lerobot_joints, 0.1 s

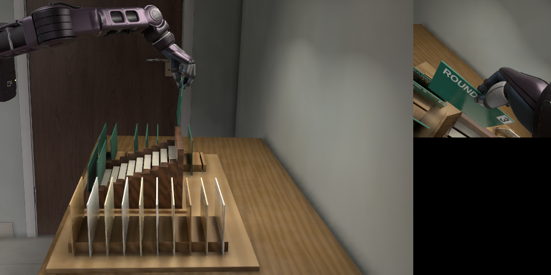R joints 111 36 -104 79 -100 65 -133, 634 -158 293, 1 0 -100, 100 0 1, 0, tips 12 33 104, 20 44 106, 5 43 106, -8 35 48, -18 35 43. Torso joints 652. Base. Camera 567 -1555 521, 10 96 -26, 100 -9 4
{"j1.pos": 110.9, "j2.pos": 35.8, "j3.pos": -103.6, "j4.pos": 79.2, "j5.pos": -100.1, "j6.pos": 65.2, "j7.pos": -132.8, "grip.pos": 0, "thumb_x.pos": 12.3, "thumb_y.pos": 32.7, "thumb_z.pos": 104.4, "index_x.pos": 19.8, "index_y.pos": 43.7, "index_z.pos": 106.0, "middle_x.pos": 5.4, "middle_y.pos": 43.4, "middle_z.pos": 105.6, "ring_x.pos": -8.3, "ring_y.pos": 35.4, "ring_z.pos": 47.7, "little_x.pos": -18.3, "little_y.pos": 35.3, "little_z.pos": 42.9, "t1.pos": 652.3, "forward.pos": 0.0, "left.pos": 0.0, "turn_left.pos": 0.0}

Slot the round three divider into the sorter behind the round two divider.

{"j1.pos": 114.5, "j2.pos": 46.4, "j3.pos": -105.6, "j4.pos": 93.6, "j5.pos": -101.4, "j6.pos": 66.4, "j7.pos": -129.3, "grip.pos": 0, "thumb_x.pos": 14.1, "thumb_y.pos": 46.6, "thumb_z.pos": 99.4, "index_x.pos": 18.2, "index_y.pos": 37.1, "index_z.pos": 103.6, "middle_x.pos": 4.3, "middle_y.pos": 35.7, "middle_z.pos": 101.9, "ring_x.pos": -8.4, "ring_y.pos": 34.8, "ring_z.pos": 48.3, "little_x.pos": -18.0, "little_y.pos": 35.3, "little_z.pos": 42.7, "t1.pos": 652.1, "forward.pos": 0.0, "left.pos": -0.1, "turn_left.pos": 0.0}
